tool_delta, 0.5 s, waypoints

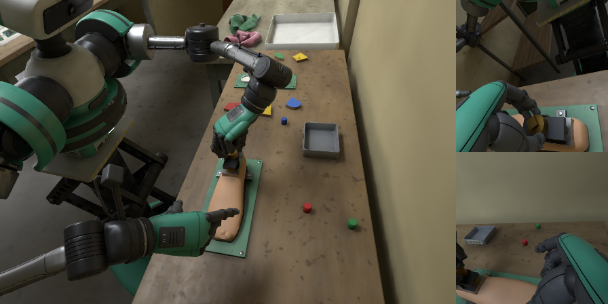R -93 441 295, 18 64 75, 97 0 -24, 72, tips 15 -12 123, 15 106 124, 6 43 75, -10 40 67, -21 39 59. L -43 478 492, -2 100 -3, 95 2 30, 24, tips 15 -28 124, 24 -67 126, 7 -67 126, -10 -41 62, -21 -39 56. Base. Camera 595, -8 70 71, 99 11 0

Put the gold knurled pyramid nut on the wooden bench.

R501500501500500500500t500500500i500500500m500500500r500500500l500500500 L501501498498500370485t502484495i498509497m499507497r500500496l500500496 B500500500
